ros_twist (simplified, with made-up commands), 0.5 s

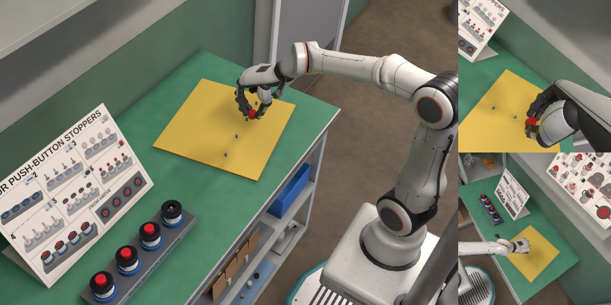R 598 -105 136, 4 -1 -100, 100 1 4, 17, tips 22 45 177, 34 82 179, 9 85 178, -15 61 80, -32 59 73. Base. Camera 15 884 1201, 38 -56 -74, -83 -56 0

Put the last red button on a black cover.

twist: {linear: {x: 0.000, y: 0.246, z: 0.001}, angular: {x: 0.00, y: 0.00, z: 0.00}}
gripper: {position: 0.003}
thumb: {thumb_x: 0.000, thumb_y: 0.000, thumb_z: 0.000}
index: {index_x: 0.000, index_y: 0.000, index_z: 0.000}
middle: {middle_x: 0.000, middle_y: 0.000, middle_z: 0.000}
ring: {ring_x: 0.000, ring_y: 0.000, ring_z: 0.000}
little: {little_x: 0.000, little_y: 0.000, little_z: 0.000}
cmd_vel: {linear: {x: 0.000, y: 0.000}, angular: {z: 0.000}}
